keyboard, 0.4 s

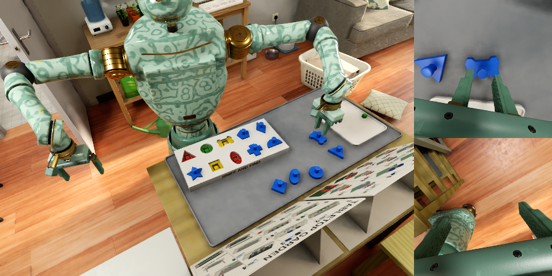R -495 668 489, 0 100 0, -98 0 -18, 110. L 391 725 687, 0 100 1, -38 0 93, 30. Base. Camera 789, -7 73 68, 100 9 0

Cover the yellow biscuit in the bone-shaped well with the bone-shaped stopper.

L> d1 f26 s1
